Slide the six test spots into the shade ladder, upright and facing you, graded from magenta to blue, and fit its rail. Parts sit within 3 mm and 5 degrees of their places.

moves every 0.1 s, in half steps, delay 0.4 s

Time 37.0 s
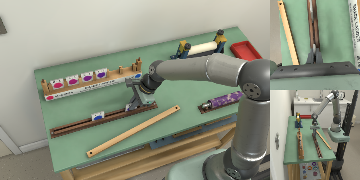C556 R520727376463592486465500594005e591614336

R490414521
R481428540
R469450565
R461470585
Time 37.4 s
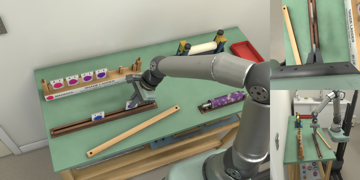C556 R520716376463592486465500594005e596612331

R456488595
R456498595e438538559
R455502591
R459506581
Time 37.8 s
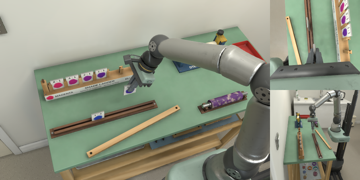C556 R515702387463592486465501594005e591614336

R470516566
R478524546
R490522524
R497518507
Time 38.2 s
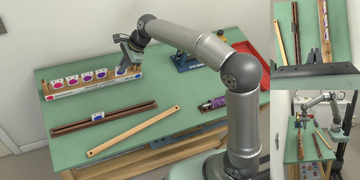C556 R505701408464592485465501593005e579623350

R500510500
hold
hold
R500500500
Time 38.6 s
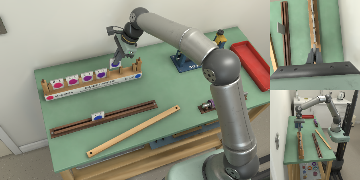C556 R501706417463592485465501594005e575628355

hold
R500506500
R500512500
R500518500
R500522500
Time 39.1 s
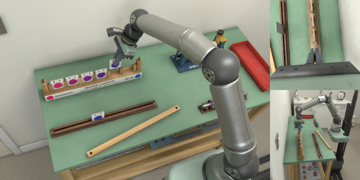C556 R501706417463592486465500594005e574628355

R500530500
R500536500
R500532500
R502528499
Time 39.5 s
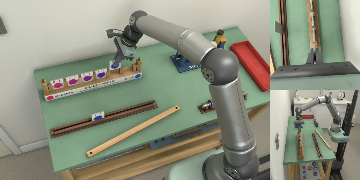C556 R501710417463592486465501594005e574629356

R500518500
R500510500
hold
hold
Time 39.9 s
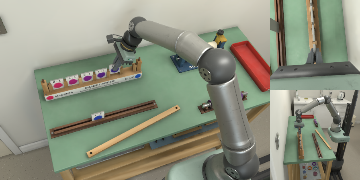C556 R501717417463592486465500594005e573630357

R500500500500500500523
hold
hold
hold
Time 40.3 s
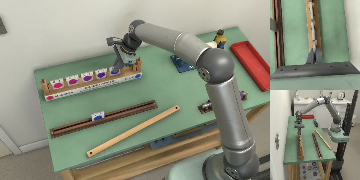C556 R501719417463592486465500594005e572631358

hold
hold
R500484500
R499466498
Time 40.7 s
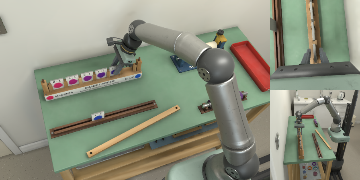C556 R501719417463592486465501594028e572631358

R502448492
R504440481
R503450452
R500470425
R490490410
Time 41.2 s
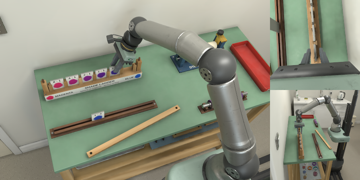C556 R501712416463592486465500594028e574629356

R478502404
R471510401
R470514402
R469518405501500502500
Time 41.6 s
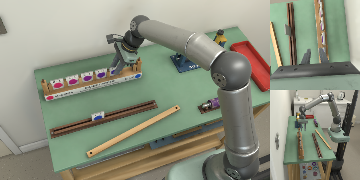C556 R501704401463592486465500594028e579621345

R470522409
R477524419
R482528437
R490524461
